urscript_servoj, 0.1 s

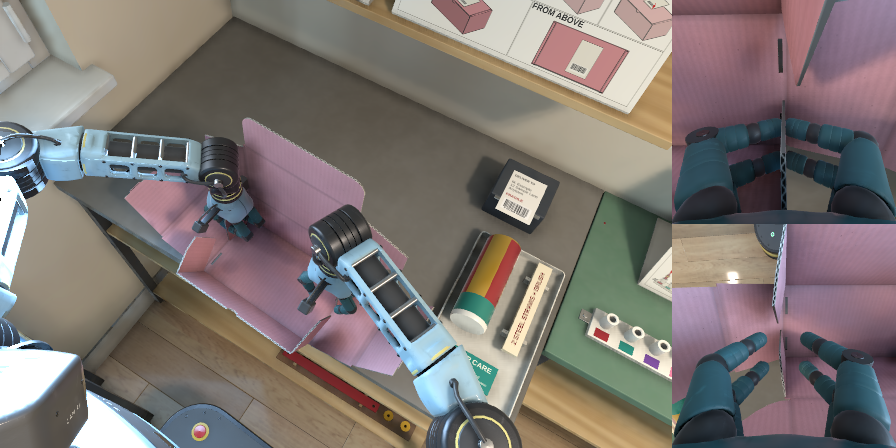R joints 92 28 -87 97 -88 93 159, 459 -62 121, 0 0 -100, -1 100 0, 34, tips 19 -25 131, 19 25 131, -19 25 131, -19 -25 131. L joints 94 45 -105 97 -89 77 140, 496 199 34, 1 0 -100, 2 100 0, 0, tips 19 6 107, 19 -7 107, -19 -6 107, -19 7 107. Torso joints 604. Base. Camera 182 -206 940, 42 23 -88, 56 -83 5
servoj([1.6078, 0.4816, -1.5225, 1.6967, -1.5291, 1.6293, 2.7775]) # right
rq_move(178) # right
set_thumb([0.019, -0.025, 0.131]) # right
set_index([0.019, 0.025, 0.131]) # right
set_middle([-0.019, 0.025, 0.131]) # right
set_ring([-0.019, -0.025, 0.131]) # right
servoj([1.6481, 0.7889, -1.8401, 1.6859, -1.5500, 1.3429, 2.4409]) # left
rq_move(255) # left
set_thumb([0.019, 0.006, 0.107]) # left
set_index([0.019, -0.007, 0.107]) # left
set_middle([-0.019, -0.006, 0.107]) # left
set_ring([-0.019, 0.007, 0.107]) # left
set_torso([0.604])
set_base([0.000, 0.000, 0.0000])

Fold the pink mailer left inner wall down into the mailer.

servoj([1.5437, 0.4873, -1.5685, 1.7068, -1.5949, 1.5619, 2.7798]) # right
rq_move(177) # right
set_ring([-0.019, -0.026, 0.131]) # right
servoj([1.6403, 0.7814, -1.8436, 1.6740, -1.5469, 1.3423, 2.4335]) # left
set_thumb([0.019, -0.001, 0.102]) # left
set_index([0.019, 0.006, 0.094]) # left
set_middle([-0.019, 0.005, 0.100]) # left
set_ring([-0.019, -0.005, 0.099]) # left
set_base([0.000, 0.000, -0.0001])
